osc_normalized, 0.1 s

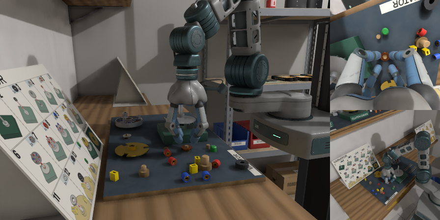R 482 101 919, 0 0 -100, 90 43 0, 37, tips 0 -28 157, 28 0 157, 0 28 158, -28 0 157. Base. Camera 693 725 1154, -23 -94 -24, -97 24 -2

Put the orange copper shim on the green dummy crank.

[0.004, -0.003, -0.045, 0.000, 0.000, 0.000, 0.62, 0.000, 0.025, 0.000, -0.024, 0.000, 0.000, 0.000, -0.037, -0.006, 0.024, 0.000, 0.000, 0.000, 0.000, 0.000]
